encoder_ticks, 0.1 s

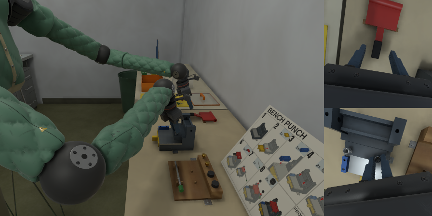R joints 56 12 -79 92 -137 79 43, 747 198 876, 29 19 -94, 54 -84 0, 15. L joints 35 55 -44 92 -131 70 34, 835 502 869, 37 5 -93, 12 -99 0, 57. Torso joints 811. Base. Camera 700 -637 1349, -2 91 -41, 100 4 3
2685,2185,1153,3092,486,2942,2539,15,2450,2673,1548,3093,561,2841,2439,57,811,0,0,2048

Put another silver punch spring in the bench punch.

2683,2185,1152,3088,484,2938,2538,13,2450,2673,1548,3093,561,2841,2438,57,811,0,0,2048
